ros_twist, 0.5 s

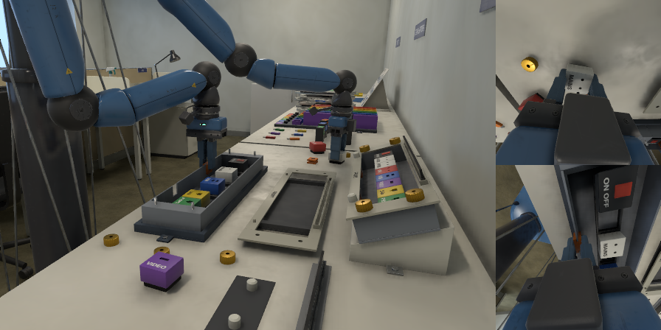R 293 92 849, 0 0 -100, 100 0 0, 13. L 612 402 829, -1 0 -100, -24 -97 0, 44. Base. Camera 664 -804 1118, -27 92 -27, 96 28 2

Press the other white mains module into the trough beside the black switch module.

right_twist: {linear: {x: 0.001, y: -0.001, z: 0.020}, angular: {x: 0.00, y: 0.00, z: -0.01}}
right_gripper: {position: 0.028}
left_twist: {linear: {x: 0.000, y: 0.000, z: 0.018}, angular: {x: 0.00, y: 0.00, z: 0.00}}
left_gripper: {position: 0.034}
cmd_vel: {linear: {x: 0.000, y: 0.000}, angular: {z: 0.000}}
